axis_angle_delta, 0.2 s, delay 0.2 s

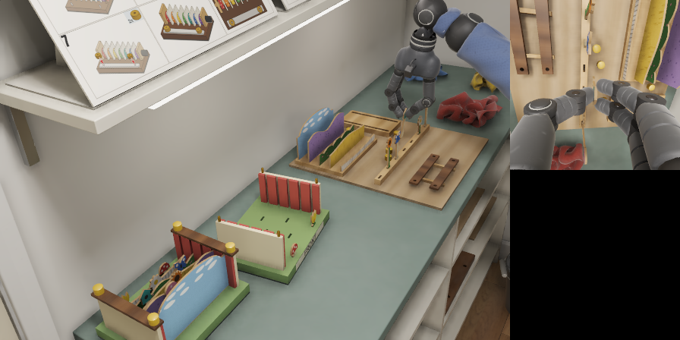R 444 -894 954, 10 -12 -99, 69 -71 15, 0, tips 0 -11 176, 15 11 178, -15 10 178. Base. Camera 1037 319 1595, -12 -84 -52, -98 19 -7

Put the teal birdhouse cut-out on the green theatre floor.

position: 8.7 6.9 2.1; rotation: -0.61 -0.72 0.34 5.3; thumb: 0.0 1.0 -0.4; index: 0.0 -0.8 -0.3; middle: 0.0 -0.8 -0.3
base: 0.0 0.0 0.0
